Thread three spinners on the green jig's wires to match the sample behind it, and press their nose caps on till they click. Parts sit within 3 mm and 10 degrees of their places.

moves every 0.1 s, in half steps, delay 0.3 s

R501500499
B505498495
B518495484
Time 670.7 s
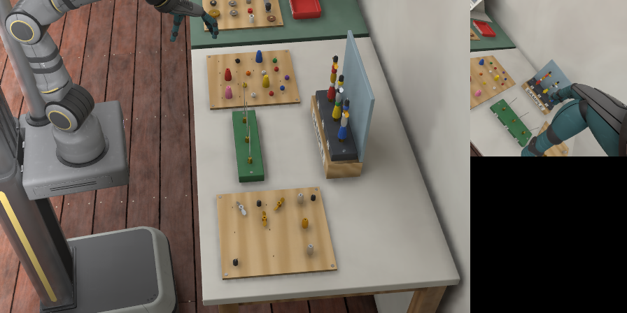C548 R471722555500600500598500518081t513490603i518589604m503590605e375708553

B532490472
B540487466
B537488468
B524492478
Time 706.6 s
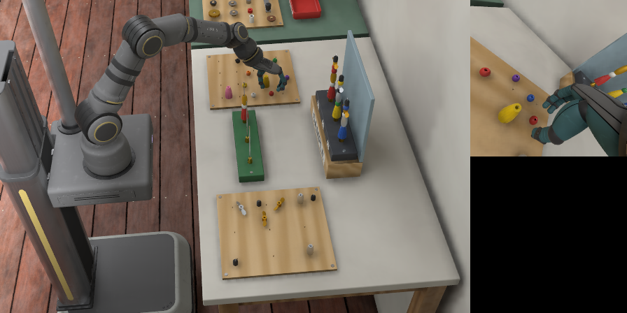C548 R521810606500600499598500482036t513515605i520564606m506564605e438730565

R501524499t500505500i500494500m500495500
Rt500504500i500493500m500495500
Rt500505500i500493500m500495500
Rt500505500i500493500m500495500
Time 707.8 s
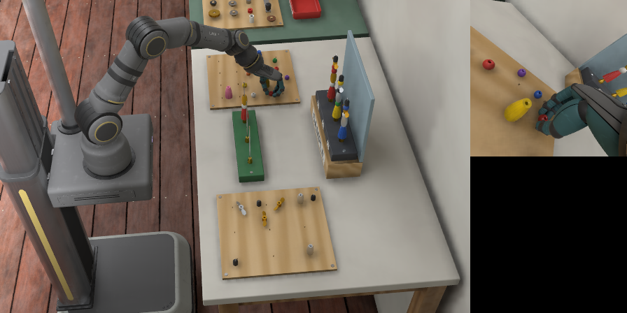C548 R522816606500600500598500481009t512527605i520547606m505550605e440732567

R491432483501494501500
R481408468501490501500
R470394451500486500500
R462388441500484500500
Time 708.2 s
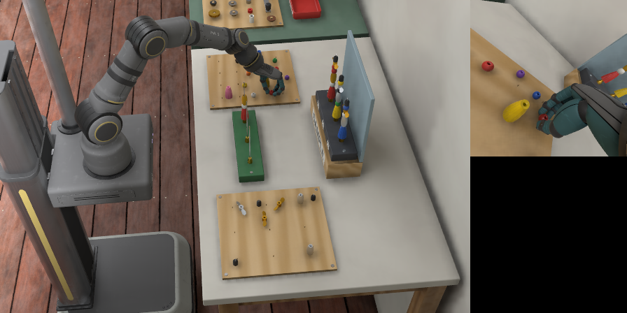C548 R522814606500600500598500482009t512528605i521548606m505551605e440732566

R460390435500484500500
R457394430500484500500
R454398427500484500500
R451406421500484500500
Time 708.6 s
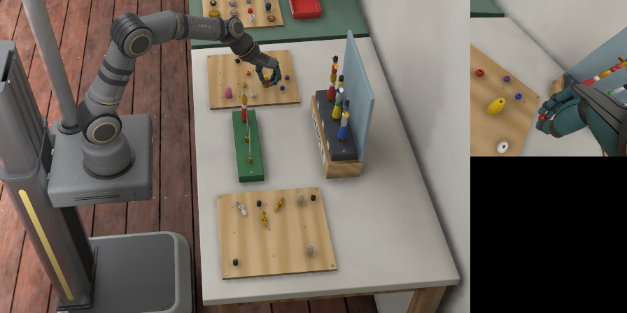C548 R518798600500600500599500488009t512528605i521548606m505551605e431723558

R447418414499484501500
R445432410500484503500
R452454423500486503500
R464474440500490500500
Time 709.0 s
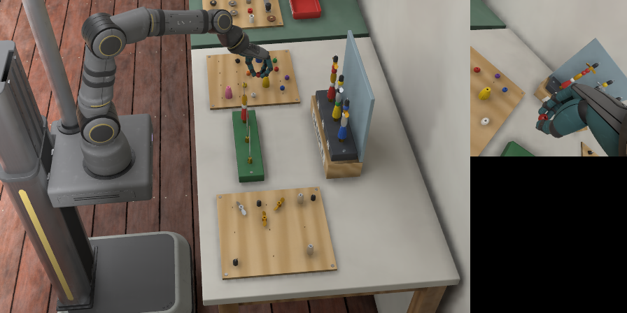C548 R510781588501600500600499498009t512528605i521548606m505551605e416717548

R480490466
R491496483499498501500
hold
hold
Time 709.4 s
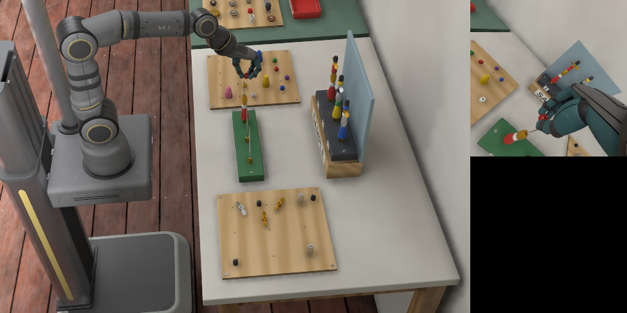C548 R502772575500600501600500505009t512528605i521548606m505551605e402715544

hold
R503508500
R503514500
R503524500
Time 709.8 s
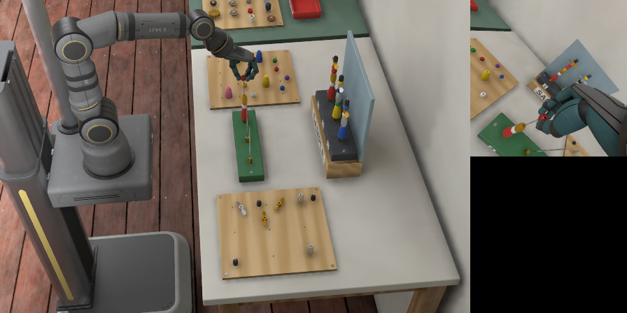C548 R500771572500600500600500507009t512528605i521548606m505551605e400716543

R501530499
R501544499
R501556499
R501556499
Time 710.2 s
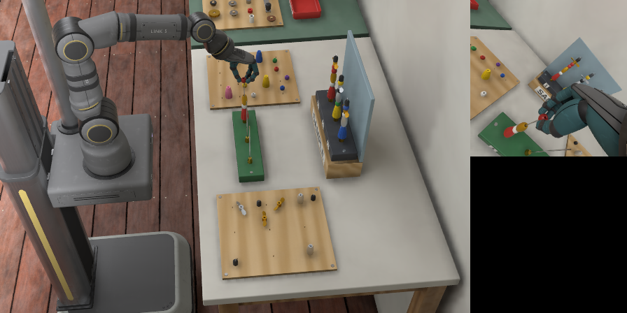C548 R501774573500600500600500507009t512528605i521548606m505551605e401716543

R501548499
R501530499
hold
hold
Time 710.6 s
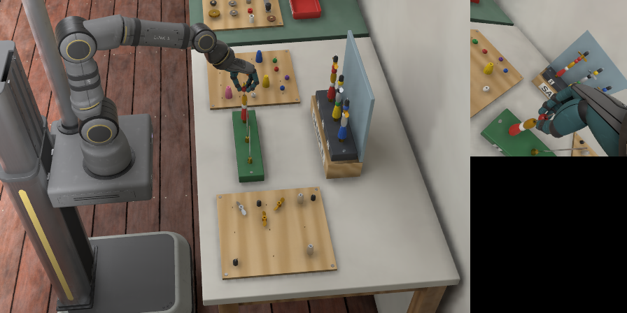C548 R501782573500600500600500507009t512528605i521548606m505551605e403715544

hold
hold
R501502499t501502500i499498500
Rt500499500i500499500m500499500
R501504499i500501500m500501500
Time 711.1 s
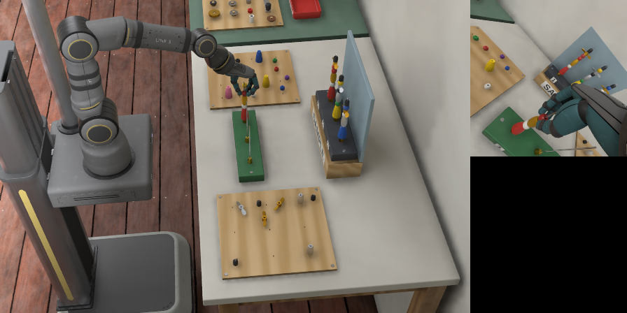C548 R501785573500600500600500507009t512528605i521548606m505551605e404715544

Rt500499500i500502500m500502500
R501500499t500498500i500503500m500503500
R501494499t500497500i500503500m500504500
R503478503t500492500i500510499m500509500
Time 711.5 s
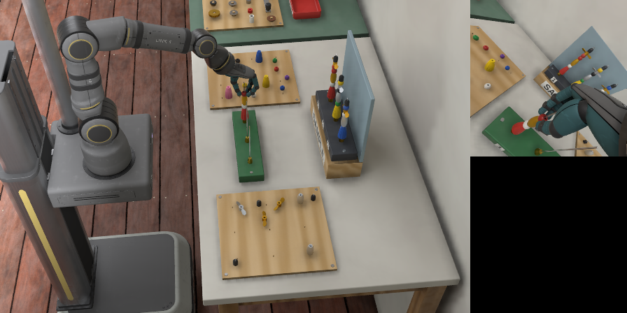C548 R501786573500600500600500507011t512527605i521549606m505551605e404715544

R507464513500498500500t500489499i499512499m500512500
R520464545500490500500i499511499m500508500
R535476579500480500500t500495500
R547504604500468500500
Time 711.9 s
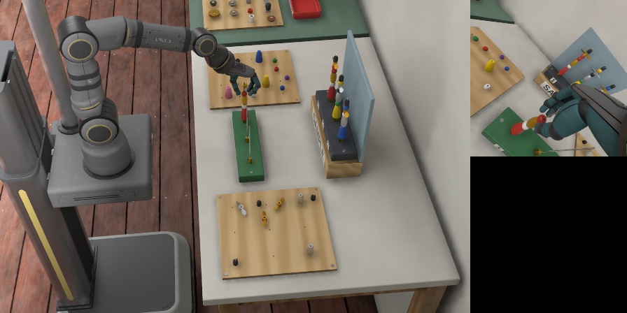C548 R501784573500600500600500507022t512522605i521555606m505558605e404715544

R551530614500462500500
R552550615501458499500
R552560615501456499500
R551566614501454499500
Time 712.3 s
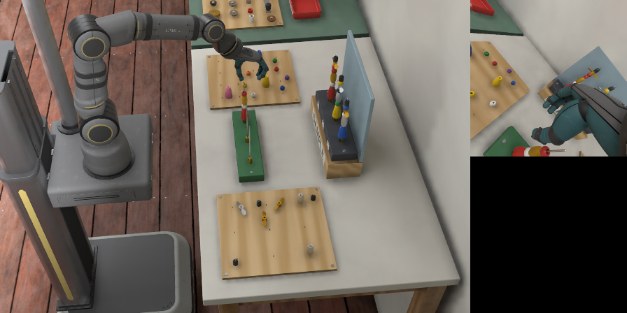C548 R506781586500600500598500519037t512515605i520564605m505564605e410716546

R549568613501456499500
R549570610501456499500
R549570610501456499500
R549572610503456500500
